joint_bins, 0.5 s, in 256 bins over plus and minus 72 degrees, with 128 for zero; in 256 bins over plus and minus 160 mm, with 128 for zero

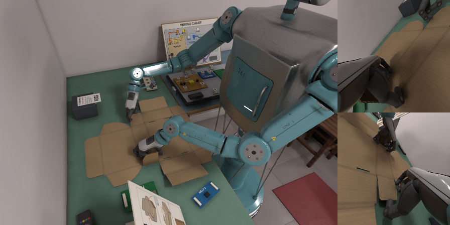R joints 31 31 -15 69 71 -64 -61, 533 -291 9, 7 8 -99, 60 79 10, 30, tips 16 16 107, 16 79 108, 6 44 74. L joints 43 -1 -56 67 6 -60 41, 534 -39 -1, 0 0 -100, -96 27 0, 30, tips 15 -16 107, 16 -78 107, 6 -44 74. Torso joints 330. Base. Camera 662 467 728, -29 -68 -67, -92 39 1

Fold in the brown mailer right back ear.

128 130 127 139 125 124 140 75 129 128 128 128 128 128 128 128 128 128 128 128 128 128 128 128 87 129 128 128 128 128 128 128 128 128 128 128 128 128
